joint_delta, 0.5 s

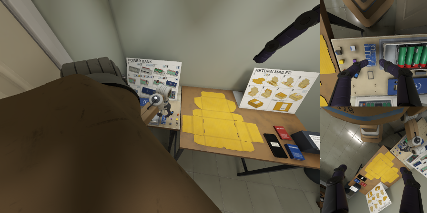R joints 161 -20 -132 58 15 95 156, 278 57 600, 0 0 -100, 0 100 0, 126, tips 0 -74 146, 0 74 147. L joints -5 0 23 110 8 -106 -69, 266 404 55, 0 0 -100, -77 63 0, 24, tips 0 21 146, 0 -20 146. Torso joints 674. Base. Head 60 52. Camera 51 67 684, 30 53 -79, 87 -50 0

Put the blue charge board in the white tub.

R500500501500500500500500i500500500 L511502480487498503519500t500500500i500500500 B500500500
